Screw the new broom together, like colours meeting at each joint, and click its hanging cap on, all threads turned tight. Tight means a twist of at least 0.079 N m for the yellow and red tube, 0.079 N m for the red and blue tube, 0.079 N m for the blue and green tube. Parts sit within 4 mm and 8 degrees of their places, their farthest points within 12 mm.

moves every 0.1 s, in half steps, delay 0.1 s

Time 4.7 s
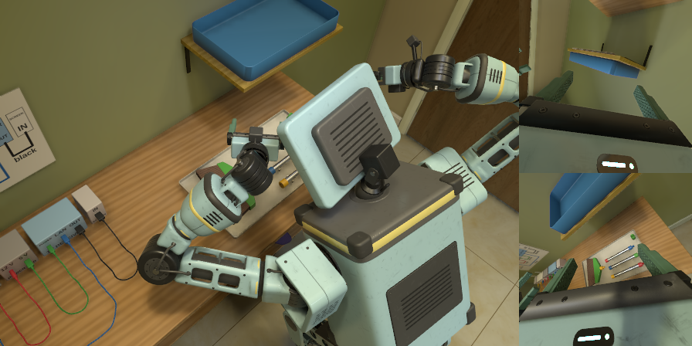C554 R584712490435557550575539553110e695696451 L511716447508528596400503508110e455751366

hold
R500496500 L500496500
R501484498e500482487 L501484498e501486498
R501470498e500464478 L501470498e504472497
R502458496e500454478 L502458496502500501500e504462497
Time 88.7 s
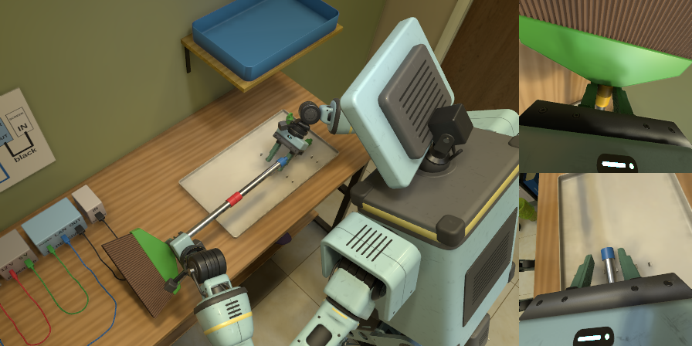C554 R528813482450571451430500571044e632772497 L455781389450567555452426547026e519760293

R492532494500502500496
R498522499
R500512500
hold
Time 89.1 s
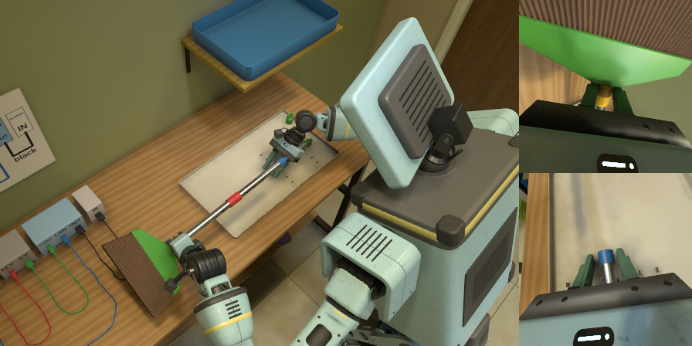C554 R527818481450571451431500572040e631774495 L455781389450567555452426547026e519760293

hold
R500502500500500500460
hold
hold
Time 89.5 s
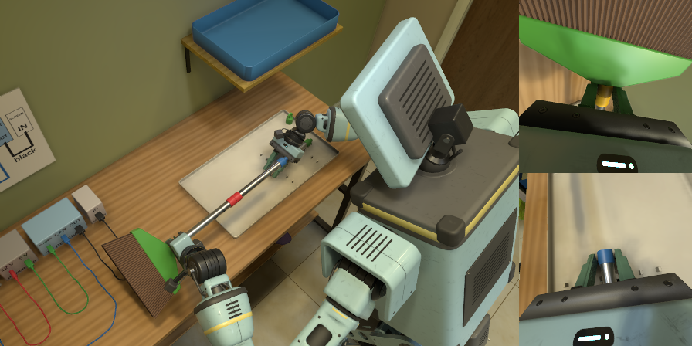C554 R527819481449571451431500572026e631774495 L455781389450567555452426547026e519760293

hold
hold
R502494501504500497500
R502480501505500494500
R500460500509500491500
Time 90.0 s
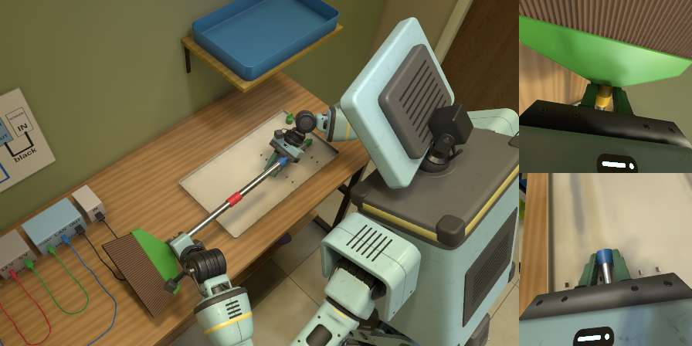C554 R527818481450573452431500572026e630773496 L455781389450567555452426547026e519760293

R500450500511500487500
R502456501510500489500e487466521
R502470501506500492500
R502484501
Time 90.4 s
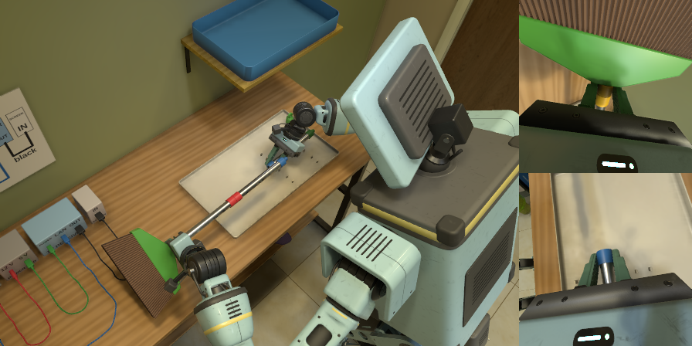C554 R527809481456579458431500572026e628767500 L455781389450567555452426547026e519760293

hold
hold
R502498501502500501500
R504494500503498504500
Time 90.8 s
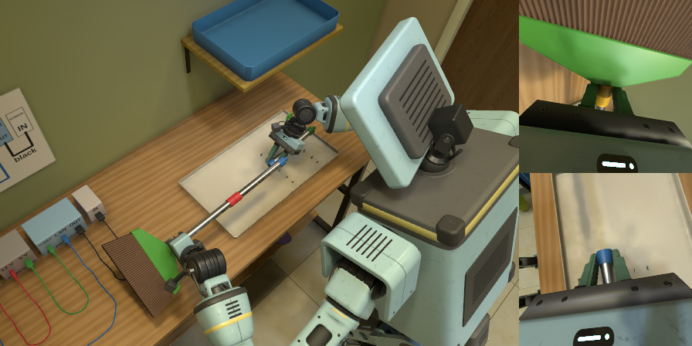C554 R527808481456580458431500572026e628767500 L455781389450567555452426547026e519760293

R517486502507498513500
R531474505513496522500
R552456508522494536500
R568440507531492549500
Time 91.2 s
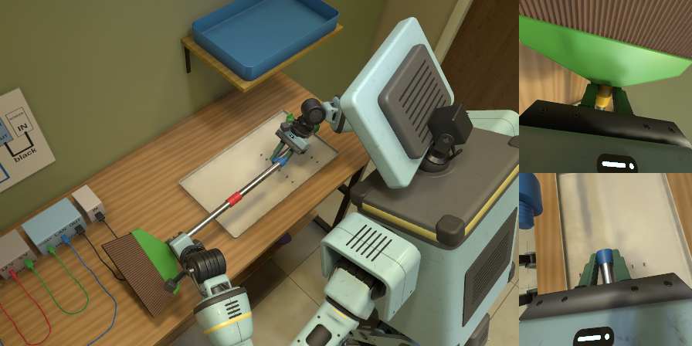C554 R534802482445576465430481569026e641768504 L455781389450567555452426547026e519760293

R570434504537492556500
R559436498538492557500
R536446491540494554500
R517456484542498550500
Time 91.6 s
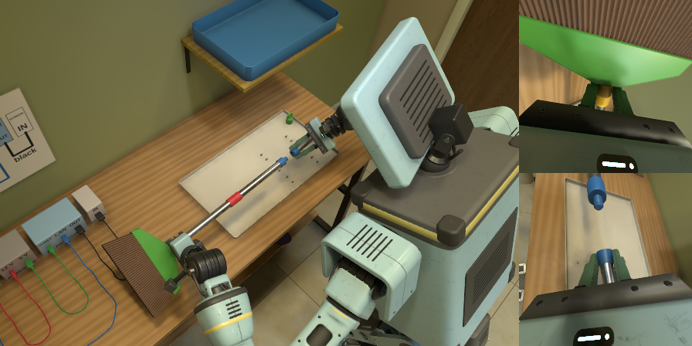C554 R546789482419555480444437554026e666770504 L455781389450567555452426547026e519760293

R503462477543500548500
R496466476545504545500
R488474474538506537500
R481482475529506528500e493550452
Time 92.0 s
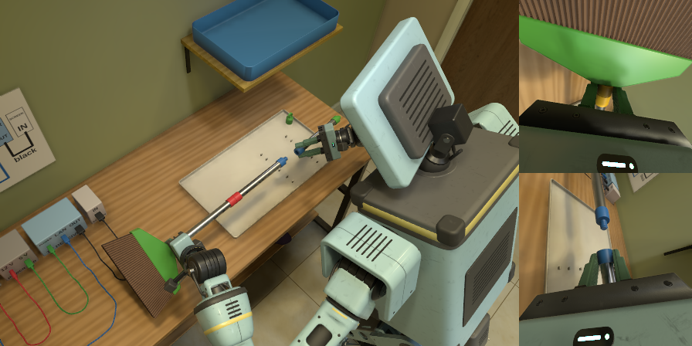C554 R546782478406533494467412533026e672777498 L455781389450567555452426547026e519760293

R481490479519504516500e486534466
R485494486510502507500
R491498491
R496500496502500501500
